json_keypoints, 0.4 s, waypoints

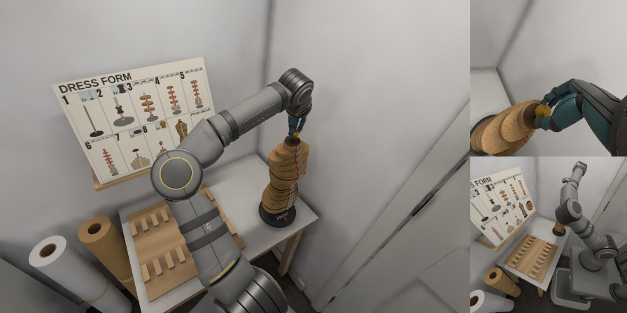R 263 -427 426, 0 0 -100, 14 -99 0, 21, tips 12 19 104, 20 51 106, 5 53 105. Base. Camera -1 99 830, 52 -52 -67, -71 -71 0
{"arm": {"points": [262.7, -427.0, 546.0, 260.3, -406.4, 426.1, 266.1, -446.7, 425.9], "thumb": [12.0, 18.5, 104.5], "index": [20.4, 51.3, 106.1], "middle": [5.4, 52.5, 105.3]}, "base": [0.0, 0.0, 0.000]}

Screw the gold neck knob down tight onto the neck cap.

{"arm": {"points": [260.5, -425.9, 544.7, 269.8, -416.6, 424.7, 252.1, -436.0, 424.7], "thumb": [14.9, 35.2, 100.6], "index": [18.3, 40.5, 101.9], "middle": [4.9, 45.3, 102.0]}}
